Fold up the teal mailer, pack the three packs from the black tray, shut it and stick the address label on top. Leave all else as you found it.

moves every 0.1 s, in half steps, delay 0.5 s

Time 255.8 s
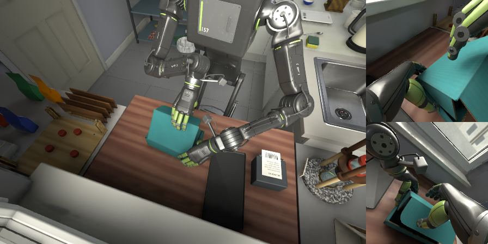C556 R500649349497600493456493410068t515507625i521589626m504590626r487589622l473591609e462638423 L504676332477584550577483562096t515509623i521394624m504394625r488393622l472396602e603630355

R502534508480500509500t500506500i500498500m500498500r500497500l500498500
R499534503480500509500i500498500m500497500
R498538505484500509500i500498500
R503540510489500506500t500506500i500498500m500498500r500498500l500499500
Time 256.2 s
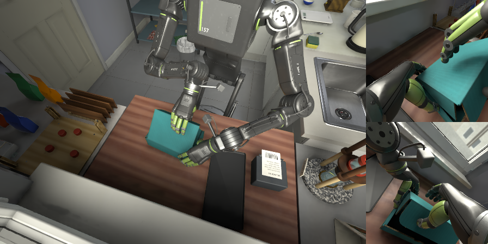C556 R500656349491598482457480412064t515508625i521586626m504588626r487585622l473586609e460641428 L504676332477584550577484562096t515509623i521394624m504394625r488393622l472396602e603630355

R506536515489500504500t500498500i500501500m500500499r500503500l500502500
R505532518489500504500t500496500i500502500r500504500e498510522
R503520514t500496499r500504500l500503500
R501508506r500498500l500499500
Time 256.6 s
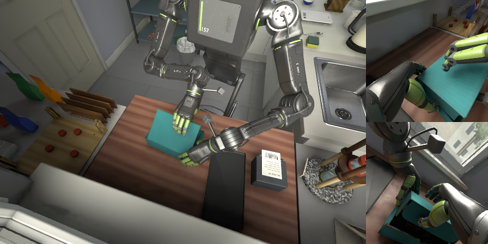C556 R500662350486595471459467415060t515510625i521584626m504586626r487583622l473584609e460645435 L504676332477584550577484562096t515509623i521394624m504394625r488393622l472396602e603630355

Rt500509500i500496500m500498501r500495500l500496500
hold
Rm500498500r500499500
Rr500499500
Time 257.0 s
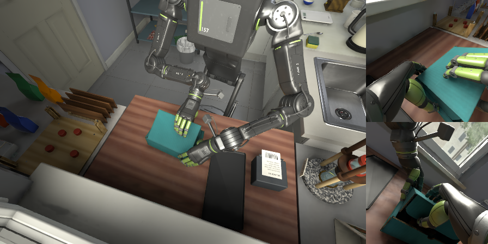C556 R501669352482591463460459418066t515506625i521587626m504587625r487586622l473587609e459647439 L504676332477584550577484562096t515509623i521394624m504394625r488393622l472396602e603630355

Rt500505500m500498500
hold
Rt500504500
Rt500502500i500498500m500499500
